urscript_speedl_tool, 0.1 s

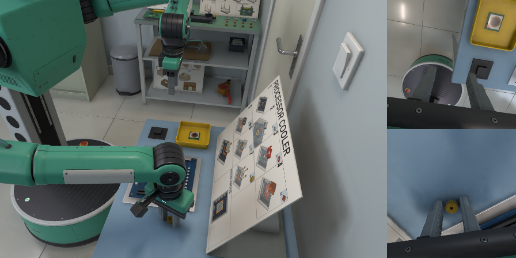R -33 660 405, 0 100 -1, -87 1 49, 27. L -48 536 835, -1 100 -1, -13 -1 -99, 48. Camera 675, 3 66 76, 100 -4 0

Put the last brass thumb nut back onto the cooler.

speedl(in_tool([0.001, 0.006, 0.001, 0.00, 0.00, 0.00]), a=5) # right
rq_move(232) # right
speedl(in_tool([0.000, 0.000, 0.000, 0.00, 0.00, 0.00]), a=5) # left
rq_move(143) # left
